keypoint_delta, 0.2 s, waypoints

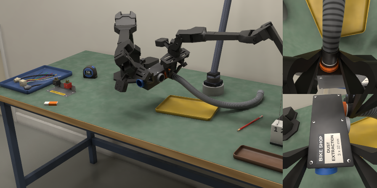R -8 641 1663, 47 67 57, 70 12 -71, 65. L 103 634 1690, -18 93 31, -72 9 -69, 31. Camera 777, -2 39 92, 100 5 0

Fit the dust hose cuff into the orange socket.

R495504498513492499504490506 L499500499508499508493501494
